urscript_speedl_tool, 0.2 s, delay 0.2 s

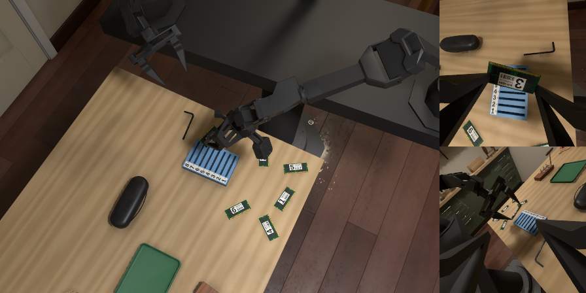R -152 932 632, 52 47 -71, -85 27 -45, 66. L -47 1036 498, -59 81 5, 52 33 79, 64. Camera 1162, -3 91 41, 100 3 0

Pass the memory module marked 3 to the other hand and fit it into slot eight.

speedl(in_tool([0.002, 0.021, 0.075, 0.06, -0.12, 0.50]), a=5) # right
rq_move(0) # right
speedl(in_tool([0.008, 0.002, 0.000, 0.02, 0.05, 1.68]), a=5) # left
rq_move(18) # left
